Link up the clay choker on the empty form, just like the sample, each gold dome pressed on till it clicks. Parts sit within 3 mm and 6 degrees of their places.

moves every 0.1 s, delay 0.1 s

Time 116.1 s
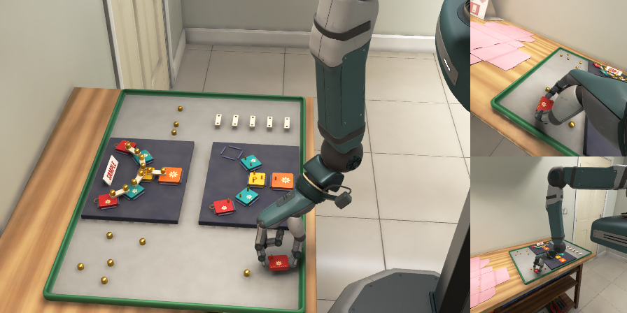C541 R515723437501592461400500498021t517521625i515570626m507544567e540590460

R492472518526476496500
R491478525526474495500t499507499i500493499m500500501
R489485529525473494500t499508499
R490490532523472493500t499507499
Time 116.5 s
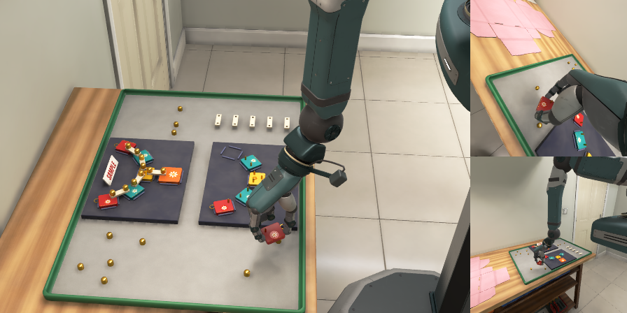C541 R512713447513599498407512466021t516521625i515570626m507544566e544572466

R490494534522471491500i501492498
R489497535520470490500t501508499i502491498m500500499
R489500536517469488500t501509499i502490498m500501498
R490501537515469487500t501510498
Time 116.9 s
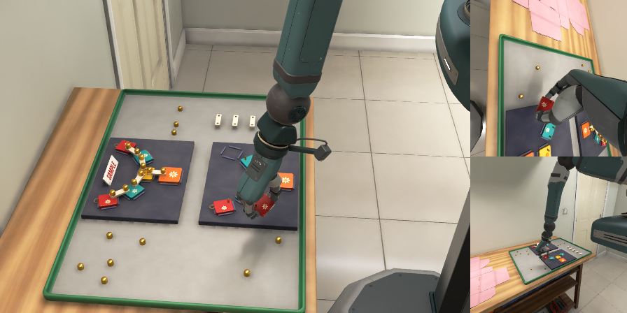C541 R508711464518591537434540436021t516521625i515570626m507544566e542568475

R490501538512468486500t500510498i501490498m500501498
R490501538510468485500m500500498
R491501539507468484500
R491501540504467483500
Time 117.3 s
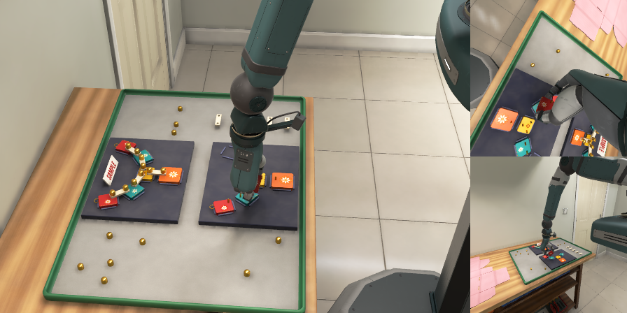C541 R504711478515581556471558424021t516521625i515570626m507545564e539571481

R491500540501467483500
R491500540498468482500
R491500541495469482500
R491500541492469481500
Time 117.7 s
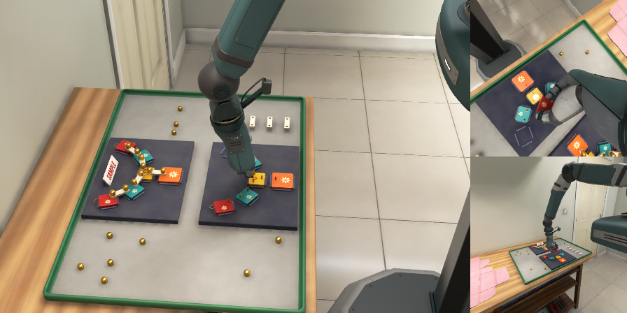C541 R500711495508578562522559422021t516521625i515570626m507545563e534578489

R491502541489470482500
R491505540486471482500
R491512537483472483500
R492519531482474484500
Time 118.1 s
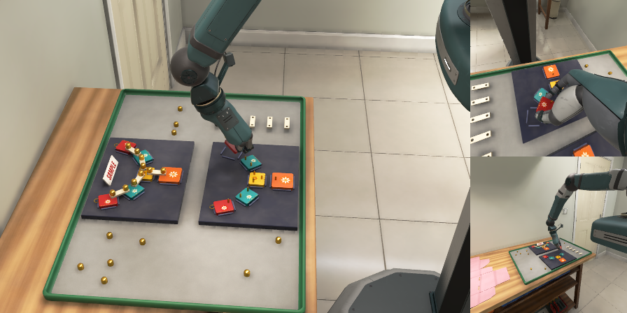C541 R496712513505587549566535433021t516521625i515570626m507545563e530589501

R494523519484479487500
R497522508488485491500
R499514500493491496500
R500506498t499507499i501492499
